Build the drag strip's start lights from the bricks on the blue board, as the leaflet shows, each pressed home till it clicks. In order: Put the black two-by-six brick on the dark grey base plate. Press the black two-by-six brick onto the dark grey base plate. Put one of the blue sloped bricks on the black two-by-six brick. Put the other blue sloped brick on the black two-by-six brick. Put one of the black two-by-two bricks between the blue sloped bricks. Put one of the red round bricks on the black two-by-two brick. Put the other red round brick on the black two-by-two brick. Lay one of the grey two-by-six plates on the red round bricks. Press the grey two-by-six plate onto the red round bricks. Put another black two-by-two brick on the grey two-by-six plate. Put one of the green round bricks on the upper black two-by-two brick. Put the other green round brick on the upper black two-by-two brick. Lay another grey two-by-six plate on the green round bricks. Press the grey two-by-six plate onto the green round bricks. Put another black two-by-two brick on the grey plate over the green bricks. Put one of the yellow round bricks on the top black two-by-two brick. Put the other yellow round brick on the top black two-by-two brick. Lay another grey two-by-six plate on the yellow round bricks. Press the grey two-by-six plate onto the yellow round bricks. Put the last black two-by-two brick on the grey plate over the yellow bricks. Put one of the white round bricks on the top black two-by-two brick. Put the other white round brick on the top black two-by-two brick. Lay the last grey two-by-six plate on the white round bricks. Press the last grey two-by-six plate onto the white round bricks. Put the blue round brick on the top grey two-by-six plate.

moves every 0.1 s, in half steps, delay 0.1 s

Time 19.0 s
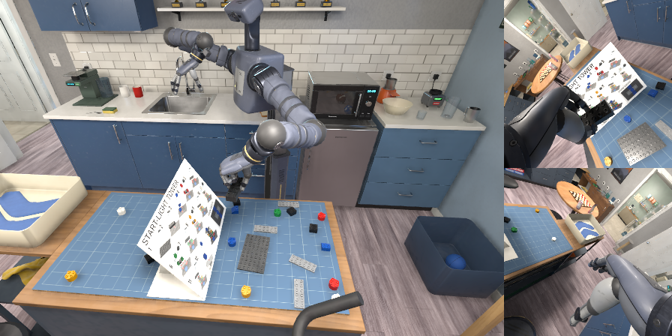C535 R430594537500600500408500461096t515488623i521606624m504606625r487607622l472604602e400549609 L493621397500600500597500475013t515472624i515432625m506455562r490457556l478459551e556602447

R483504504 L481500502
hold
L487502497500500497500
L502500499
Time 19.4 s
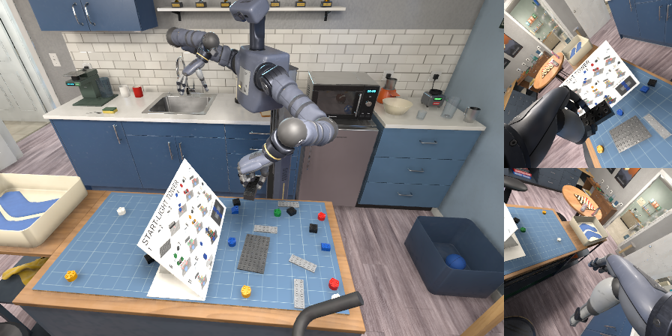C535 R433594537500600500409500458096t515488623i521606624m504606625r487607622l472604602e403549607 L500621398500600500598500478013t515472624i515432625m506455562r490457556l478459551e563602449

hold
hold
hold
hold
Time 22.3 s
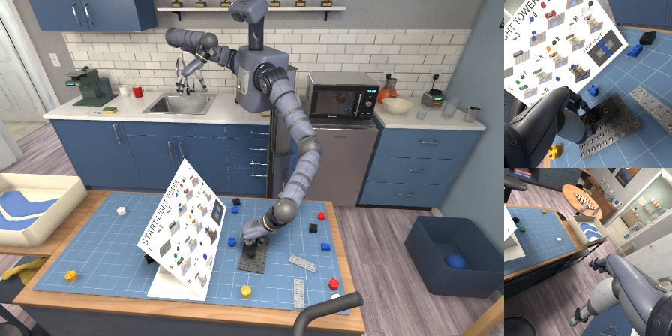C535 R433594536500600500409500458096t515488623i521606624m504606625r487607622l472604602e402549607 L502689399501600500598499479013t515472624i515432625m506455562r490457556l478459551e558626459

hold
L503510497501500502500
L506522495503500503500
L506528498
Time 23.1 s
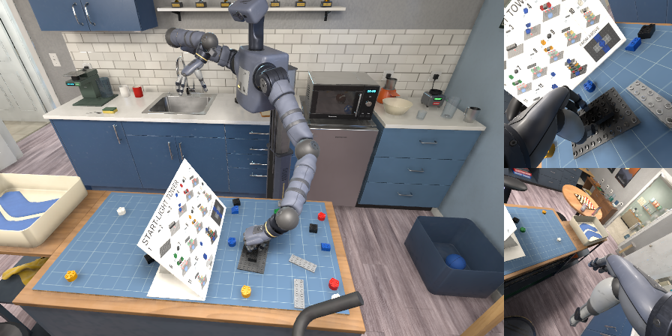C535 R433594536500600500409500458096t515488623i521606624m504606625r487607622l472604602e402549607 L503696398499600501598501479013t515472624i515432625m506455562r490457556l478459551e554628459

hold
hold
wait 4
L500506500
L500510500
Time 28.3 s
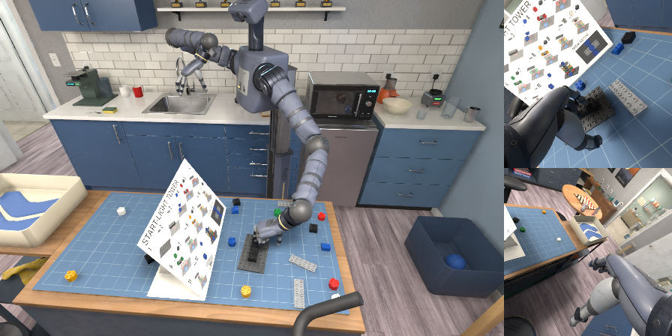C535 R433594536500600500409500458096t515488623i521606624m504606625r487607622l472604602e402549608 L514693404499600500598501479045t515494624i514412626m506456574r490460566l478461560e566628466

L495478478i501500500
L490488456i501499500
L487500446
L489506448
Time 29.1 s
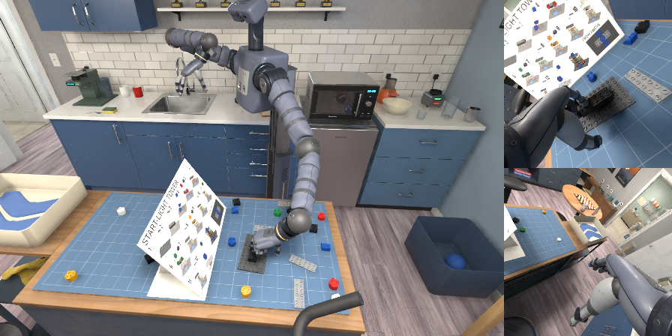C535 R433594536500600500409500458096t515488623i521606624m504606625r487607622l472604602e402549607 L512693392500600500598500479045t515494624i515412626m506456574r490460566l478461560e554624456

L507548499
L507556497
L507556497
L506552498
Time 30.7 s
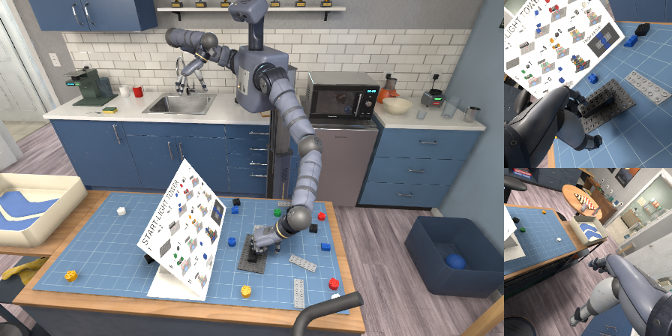C535 R433594536500600500409500458096t515488623i521606624m504606625r487607622l472604602e402549607 L512690392500600500598500479045t515494624i515413626m506456574r490460566l478461560e556623456

hold
hold
hold
L501500502
hold
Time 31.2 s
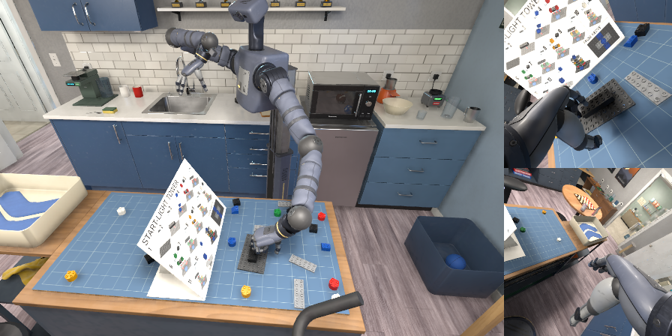C535 R433594536500600500409500458096t515488623i521606624m504606625r487607622l472604602e402549607 L512690392500600500598500479045t515494624i515412626m506456574r490460566l478461560e556623456

hold
L506498523
L509496547
L514498556
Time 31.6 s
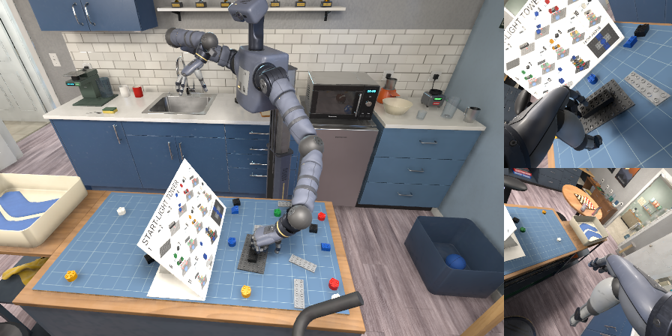C535 R433594536500600500409500458096t515488623i521606624m504606625r487607622l472604602e402549607 L512690394500600500598500479045t515494624i515412626m506456574r490460566l478461560e559623457

L513504551
L508514532
L502524512
L500536497
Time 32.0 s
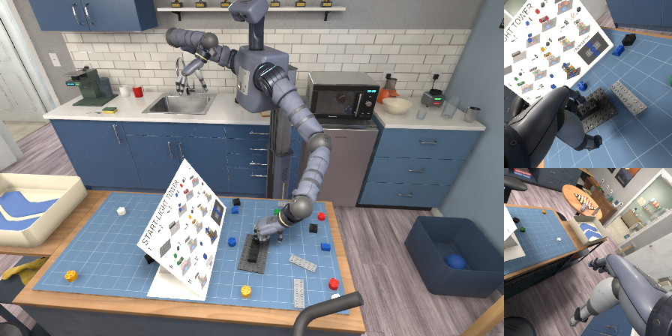C535 R434594537500600500409500458096t515488623i521606624m504606625r487607622l472604602e402549607 L515691404500600499598500479045t515494624i515412626m506456574r490460566l478461560e568626465

L503544495
L507550497
L510562497
L512562496
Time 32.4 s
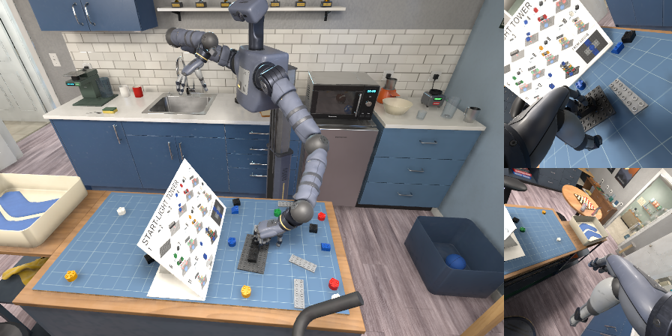C535 R434594538500600499409500458096t515488623i521606624m504606625r487607622l472604602e402549607 L515694403496600499598504479046t515494624i515411625m506456574r490460566l478461560e564628465

L509558495
L503538497
L500518503i500504501
L497504503i500504501
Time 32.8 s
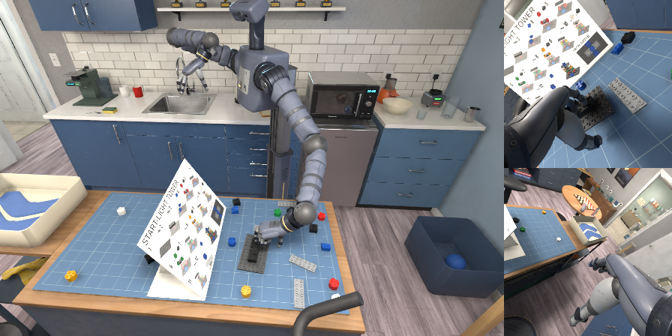C535 R434594538500600499409500458096t515488623i521606624m504606625r487607622l472604602e402549607 L515695403493600500597507478047t515494624i515409624m506456574r490460566l478461560e564628465

L497492503i500504501
L500480503i500503501e516480497
L500472497
L495478471i500499500
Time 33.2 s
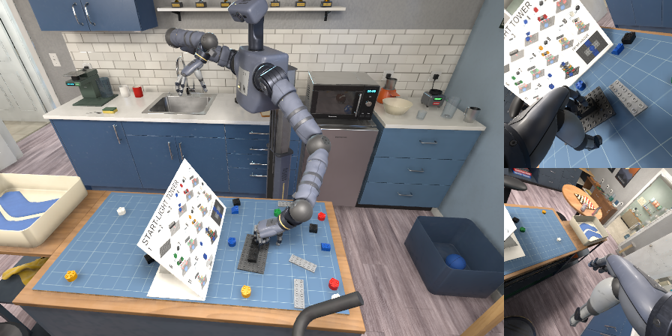C535 R433594536500600500409500458096t515488623i521606624m504606625r487607622l472604602e402549608 L514692404499600500598501479044t515494624i515414626m506456574r490460566l478461560e567626465

L488490443
L484498426
L485506430
L490514456i500499500
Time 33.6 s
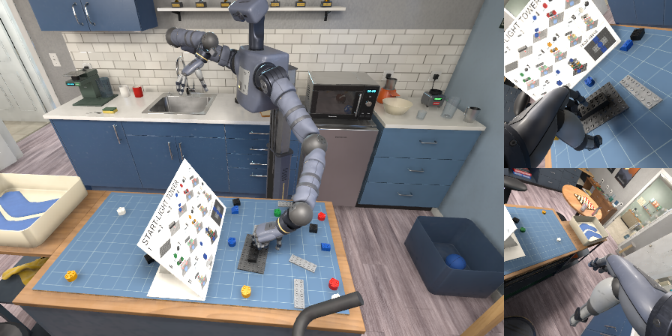C535 R433594537500600500409500458096t515488623i521606624m504606625r487607622l472604602e402549608 L513689394500600500598500479045t515494624i515413626m506456574r490460566l478461560e558623457

L497522487
L504532499
L507542499
L507550497i500501500
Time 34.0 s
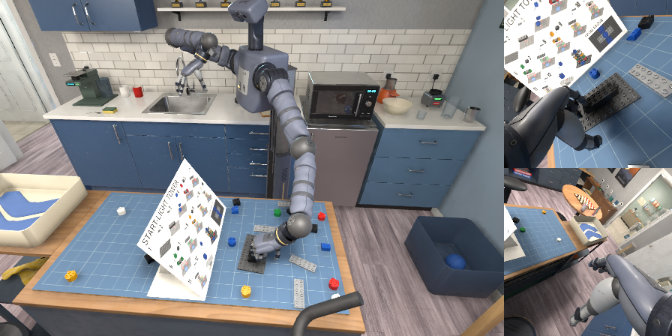C535 R433594536500600500409500458096t515488623i521606624m504606625r487607622l472604602e402549607 L512694388499600500598501479046t515494624i515411626m506456574r490460566l478461560e548622452

L507562497
L505562496
L503556497i500505501
L499538498i501507502
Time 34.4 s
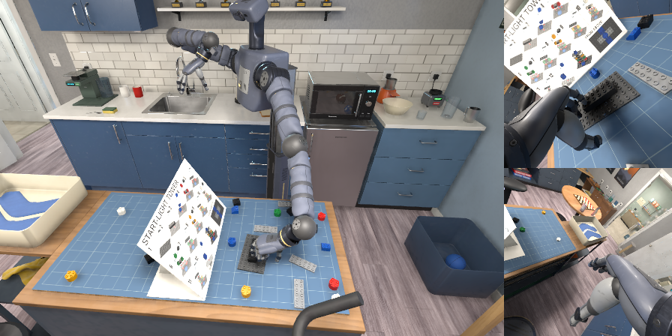C535 R434594539500600499409499458096t515488623i521606624m504606625r487607622l472604602e402549607 L513695388494600499598506479047t515494624i515408624m506456574r490460566l478461560e539620449

L496518501
L495504504i501508502
L497492505i500507501
L498482504
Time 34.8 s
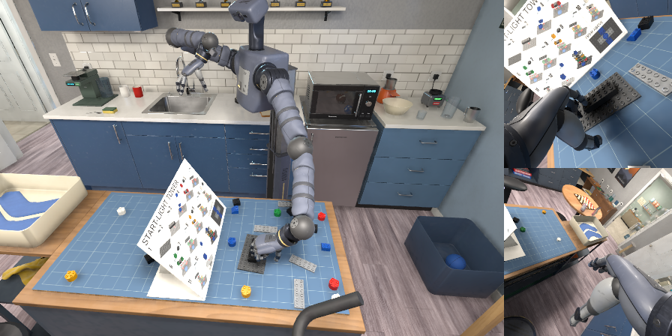C535 R433594537500600500409500458096t515488623i521606624m504606625r487607622l472604602e402549608 L512694388496600500598504479045t515494624i515411625m506456574r490460566l478461560e546623452

L500474503
L503480503i500499500
L501492502i500496499
hold
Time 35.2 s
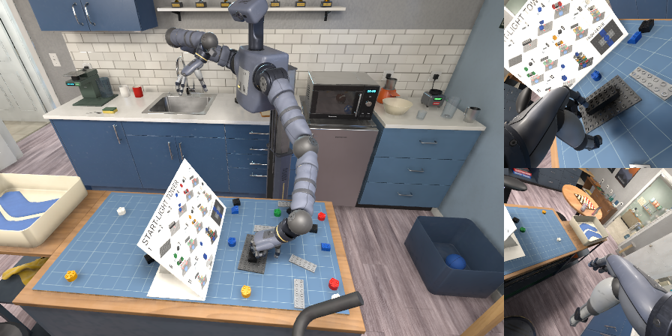C535 R433594537500600500409500458096t515488623i521606624m504606625r487607622l472604602e402549607 L512690388500600500598500479043t515494624i515416626m506456574r490460566l478461560e551622453

hold
Li500499500
hold
L498500501
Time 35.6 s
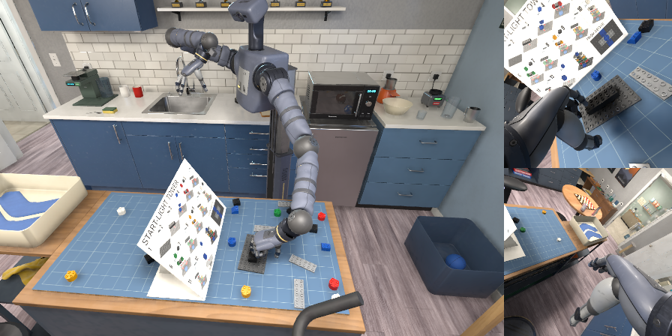C535 R433594536500600500409500458096t515488623i521606624m504606625r487607622l472604602e402549607 L512690388500600500598500479045t515494624i515412625m506456574r490460566l478461560e551622453

L500510500
L500524497
L502536496
L503544495
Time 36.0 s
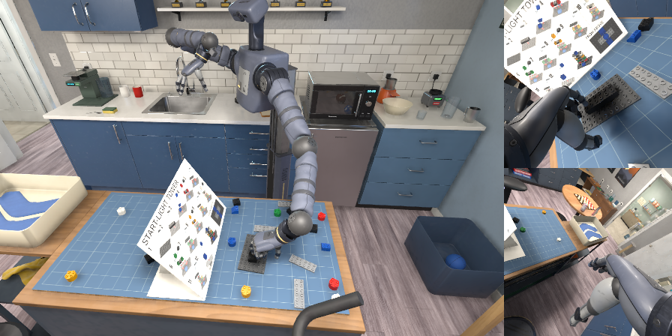C535 R433594537500600500409500458096t515488623i521606624m504606625r487607622l472604602e402549607 L512692388500600500598500479045t515494624i515412625m506456574r490460566l478461560e549622452

L507550497
L509560498
L507562497
L503556495
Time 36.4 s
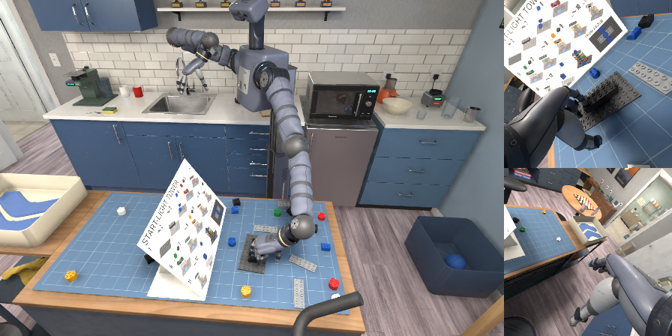C535 R434594539500600499409499458096t515488623i521606624m504606625r487607622l472604602e402549607 L512694387495600499598505479046t515494624i515410624m506456574r490460566l478461560e540621449

L500538497i500504502
L496516501
L494502505i499503502
L494490505i499502502
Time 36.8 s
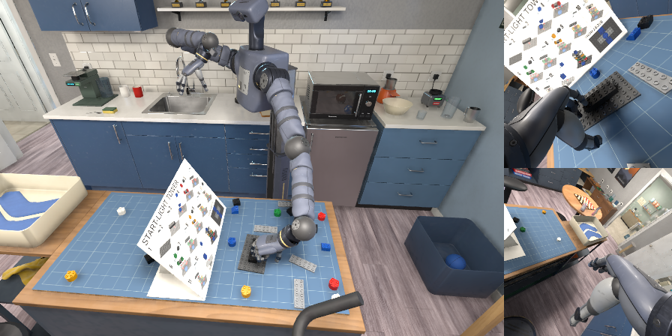C535 R434594537500600500409500458096t515488623i521606624m504606625r487607622l472604602e402549607 L512694387495600500598505479045t515494624i515412625m506456574r490460566l478461560e544622451

L497480503e531490506
L499472506e532488505
L506478533i501499499e554508529
L512488560e571522550
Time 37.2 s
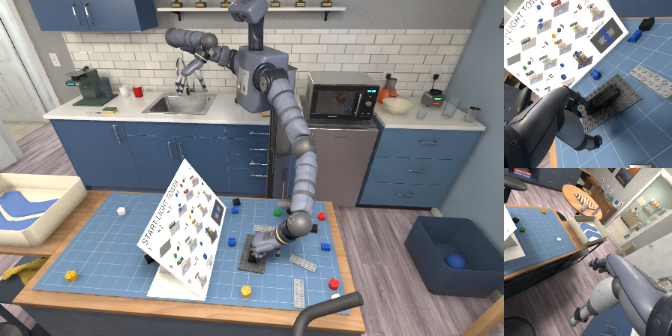C535 R433594536500600500409500458096t515488623i521606624m504606625r487607622l472604602e402549608 L511691388500600500598500479044t515494624i514414627m506456574r490460566l478461560e551621453

L517498571e573522559
L516506567
L510514544
L501522514
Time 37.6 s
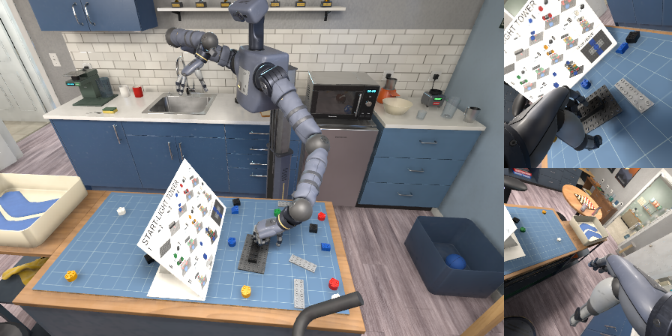C535 R433594536500600500409500458096t515488623i521606624m504606625r487607622l472604602e402549607 L514690402500600499598500479045t515494624i515412626m506456574r490460566l478461560e566626464

L500536497
L503546495
L507548497
L510560497
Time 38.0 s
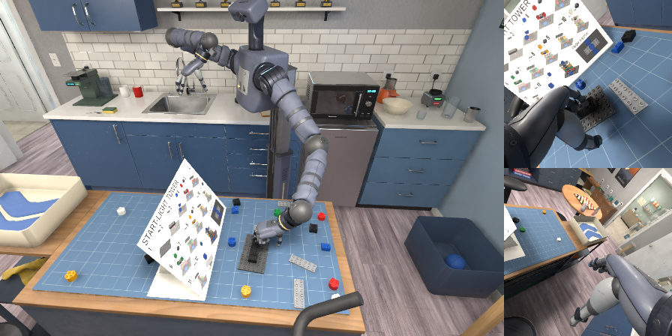C535 R433594537500600500409500458096t515488623i521606624m504606625r487607622l472604602e402549607 L514694403498600500598502479045t515494624i517412625m506456574r490460566l478461560e564628465

L509560495i499500500
L506556495i499501501
L503536497
L498516501i499503501
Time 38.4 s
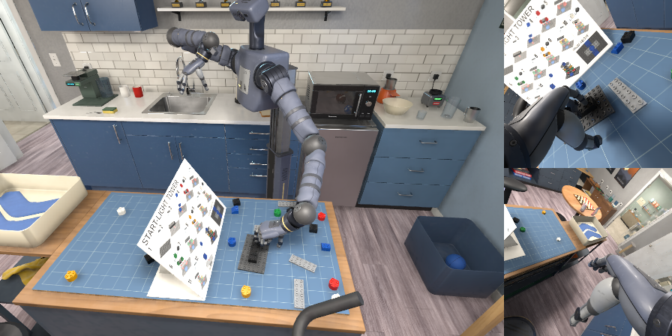C535 R434594539500600499409499458096t515488623i521606624m504606625r487607622l472604602e402549607 L515695403493600500597507478046t515494624i516410624m506456574r490460566l478461560e562629464

L497502503i499503501
L497490503i499502501
L498480501
L498472501i500501500
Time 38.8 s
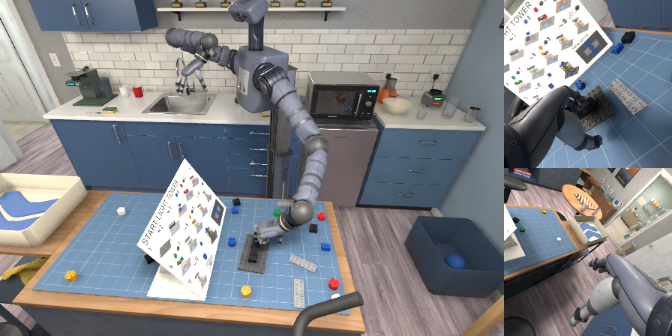C535 R433594536500600500409500458096t515488623i521606624m504606625r487607622l472604602e402549608 L515694404498600501598502479045t515494624i514412626m506456574r490460566l478461560e565628466

L501480502i501500499
hold
Li501499500
hold
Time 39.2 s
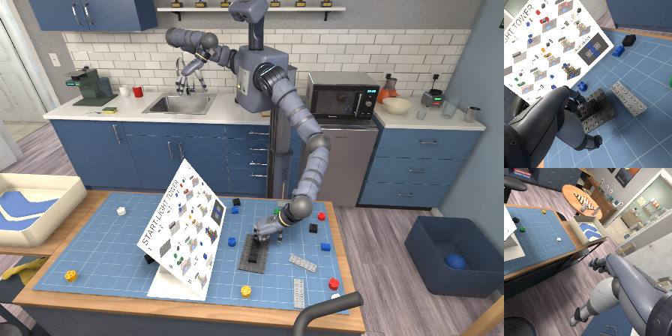C535 R433594537500600500409500458096t515488623i521606624m504606625r487607622l472604602e402549607 L515690404500600500598500479045t515494624i515413625m506456574r490460566l478461560e567626466

L500500500
hold
L501496502t500495500i500504500
L500482500i500510500
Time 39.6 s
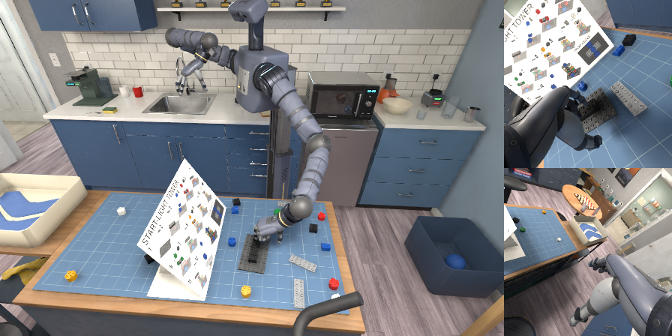C535 R433594536500600500409500458096t515488623i521606624m504606625r487607622l472604602e402549607 L515690403500600500598500479045t515494624i515412625m506456574r490460566l478461560e567626466

L500468500500498500500t500495500i500505500
L510464500500484500500t500495500i500505500
L521470501500466500500t500496500i500503500
L535480502500444500500t500496500e550504552
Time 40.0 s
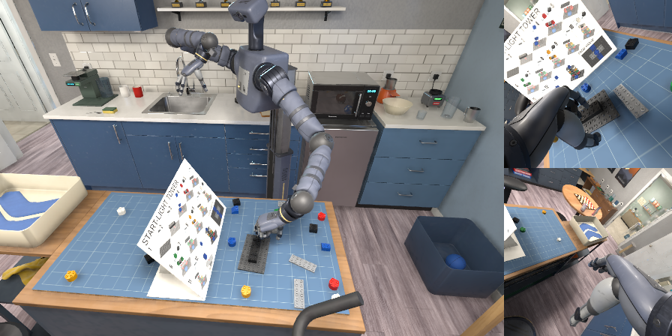C535 R433594536500600500409500458096t515488623i521606624m504606625r487607622l472604602e402549607 L516684403500600500599500484036t515489624i515419626m506456574r490460566l478461560e570625467

L547490504500426500500t500498500i500503500e554508570
L551498503500416500500t501489499i501512498m500500498r500499498l501500498
L550502501500414500500t500498500i500503500m500500501r500499500l501500500
L551506500500412500500t500501500i499497500m500500501
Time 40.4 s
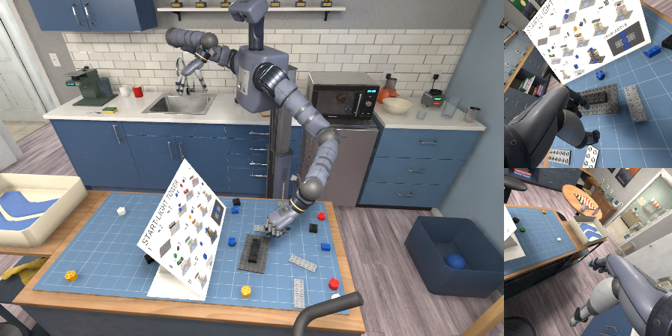C535 R433594536500600500409500458096t515488623i521606624m504606625r487607622l472604602e402549607 L525682404500600500594500534028t515483624i516426625m506456574r490460566l478461560e580627480

L551506500498412501500m500500501r500500501
L551504503498414501500
L551502503500414500500
L550504501500412500500e462558546
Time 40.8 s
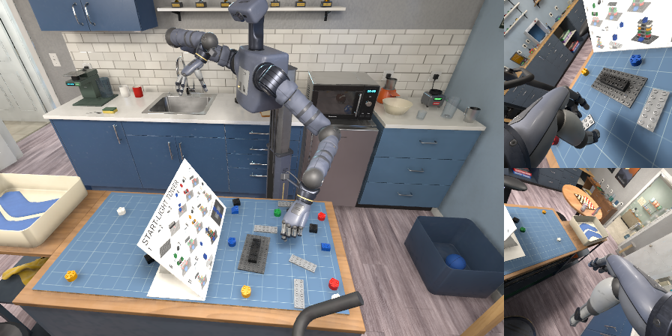C535 R433594536500600500409500458096t515488623i521606624m504606625r487607622l472604602e402549607 L536683404500600500554500584029t515484624i515423625m506456574r490459566l479461560e585631495

L551506500500412500500
L551506500502412499500
L550506501502412499500
L550506501502412499500
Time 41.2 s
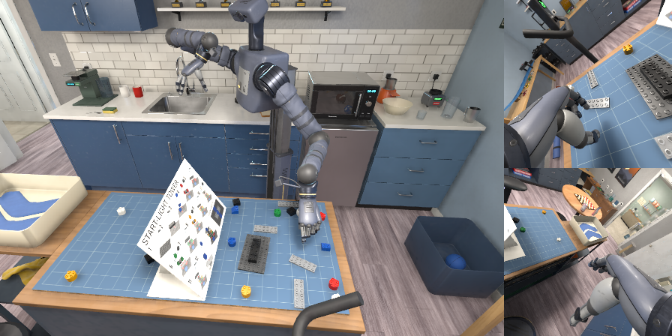C535 R433594536500600500409500458096t515488623i521606624m504606625r487607622l472604602e402549607 L547683404500600500492500600030t515484624i515423625m506456574r490459566l479461560e575643503

L550506501502412499500
L550506501502412499500
L550506501502414499500e446518459
L550508501503414500500e451508449
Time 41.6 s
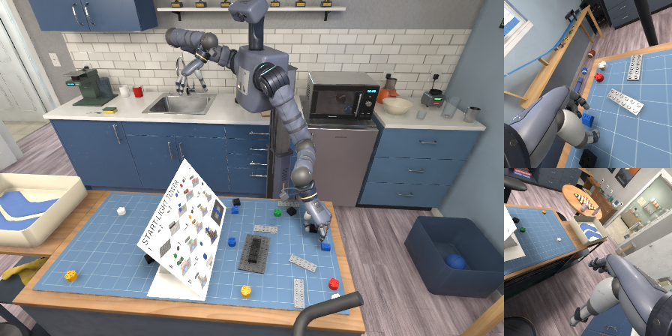C535 R433594536500600500409500458096t515488623i521606624m504606625r487607622l472604602e402549607 L559684404500600499433500574030t515484624i515423625m506456574r490459566l479461560e561651500

L548510499503418500500
L537516501502434499500
L524520501502454499500
L514514502503474500500
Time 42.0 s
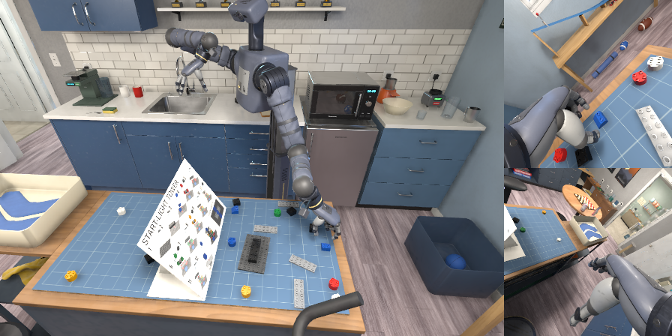C535 R433594536500600500409500458096t515488623i521606624m504606625r487607622l472604602e402549607 L569686404500600499403500525030t515484624i515423625m506456574r490459566l479461560e552653490

hold
hold
hold
hold
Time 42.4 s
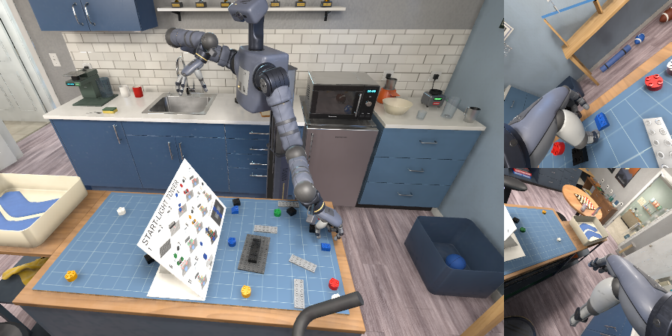C535 R433594536500600500409500458096t515488623i521606624m504606625r487607622l472604602e402549607 L570688404500600500401500514030t515484624i515423625m506456574r490459566l479461560e550652488

hold
L497500500
L499500498
hold
L500500500
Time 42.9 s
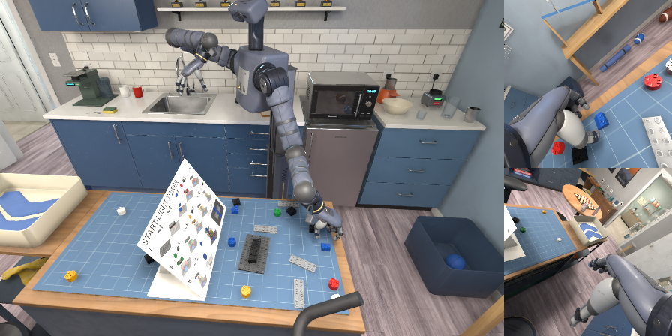C535 R433594536500600500409500458096t515488623i521606624m504606625r487607622l472604602e402549607 L570688404500600500401500514030t515484624i515423625m506456574r490459566l479461560e549652488

hold
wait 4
L500522500
L500542497t500496500i500503500
L500548497t500491499i501508499m500500499r500500499l500500499
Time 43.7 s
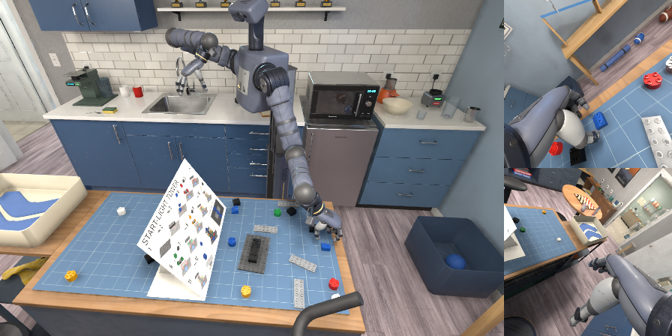C535 R433594536500600500409500458096t515488623i521606624m504606625r487607622l472604602e402549607 L570691404500600500401500514030t515484624i515423625m506456574r490459566l479461560e549652488

L500540497t500497500i500503500m499500500r500501500l500501500
L500524500t500497500i500504500m500500501
Lt500498501i500503501m500500501
hold
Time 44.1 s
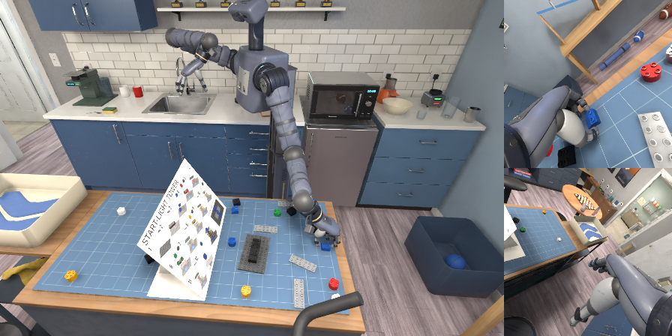C535 R433594536500600500409500458096t515488623i521606624m504606625r487607622l472604602e402549607 L570698403500600500401500514021t515479624i515428625m506457574r490460566l479462560e548653488

Lt500497500i500505500r500499500l500499500
Lt500495500i500506500
Li500506500
Lt500492498i501509498m500500499l500500499
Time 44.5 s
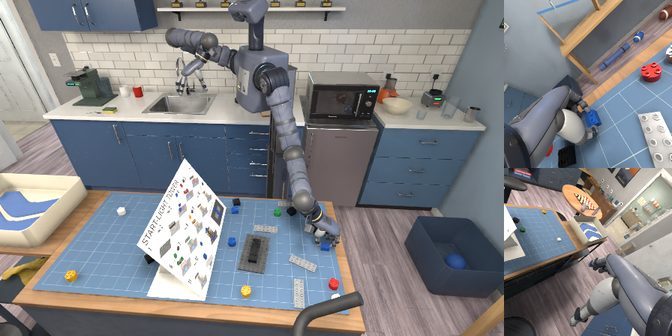C535 R433594536500600500409500458096t515488623i521606624m504606625r487607622l472604602e402549607 L570698403500600500401500514016t515476625i515432626m506457574r490460566l478461560e547653488

Lt502477493i503523492m500500497r500500497l500500497
Lt504464485i506535483l501500497
Lt505462484i507536482m500500497r500500497
Lt504461483i507537482m500500497r500500497l501499498
Lm500500497l501499498
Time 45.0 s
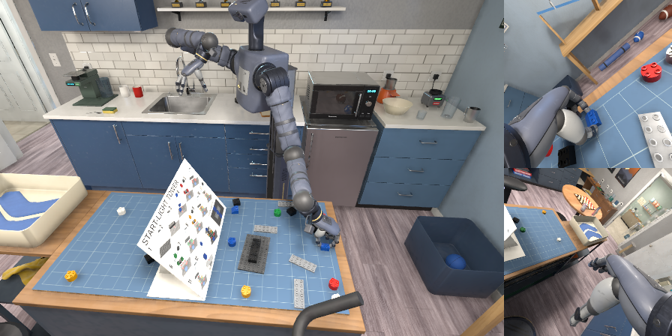C535 R433594536500600500409500458096t515488623i521606624m504606625r487607622l472604602e402549607 L570698403500600500401500514014t515474624i515434625m506457571r490460563l479461557e548653488

Lm500500497r500500497l500500498
Lm500500497r500500497l500500498
L500498500
L500486500m500500497r500499497l500499498
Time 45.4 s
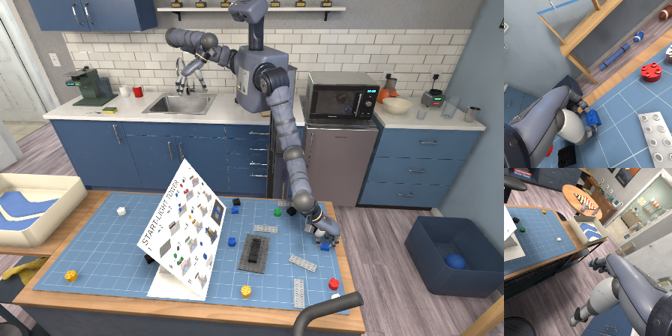C535 R433594536500600500409500458096t515488623i521606624m504606625r487607622l472604602e402549607 L570698403500600500401500514013t515474624i516434625m506456568r490460560l479460554e548653488

L499472498499502498500
L489466499499510498500
L473466499500522500500t505462483m500499498r500499499l500499498e516498510
L447474494501542502500
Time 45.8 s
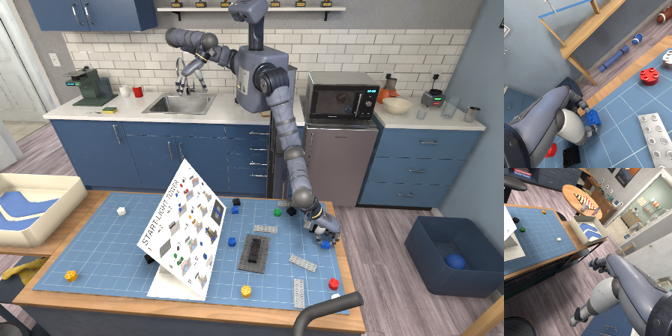C535 R433594536500600500409500458096t515488623i521606624m504606625r487607622l472604602e402549607 L569693403500600500402501517013t515474624i516434625m506456565r490459557l478459552e548653488

L423482490500560500500
L407488490500572500500m500499499r499499499
L400490488500578500500
L399492486501580502500e532492510
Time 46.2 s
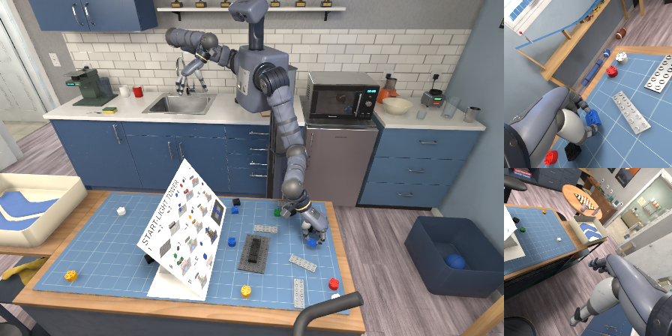C535 R433594536500600500409500458096t515488623i521606624m504606625r487607622l472604602e402549607 L554689401501600500417501555014t515474624i516434625m506455563r490458556l478458551e552653493

L399494486501582502500e534486501
L399492486500582503500e531482491
L399492486500580503500e528480480
L403494488500576500500e525476470
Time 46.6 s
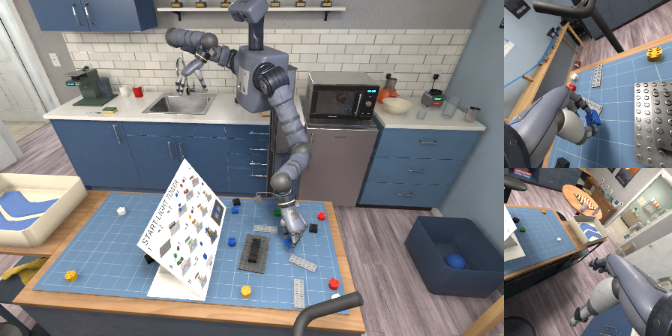C535 R433594536500600500409500458096t515488623i521606624m504606625r487607622l472604602e402549607 L532687399501600500463500593014t515474624i516434625m506455563r490457556l478458551e558651493

L410496488498570501500
L434506489500554503500
L458514493501534502500
L481510495498516501500
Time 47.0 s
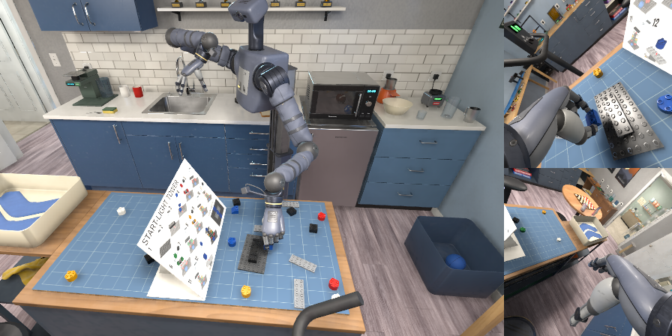C535 R433594536500600500409500458096t515488623i521606624m504606625r487607622l472604602e402549607 L513687397501600500513500599014t515474624i516434625m506455563r490457556l478458551e562646487

hold
L501500502
L501500502501500502500
hold
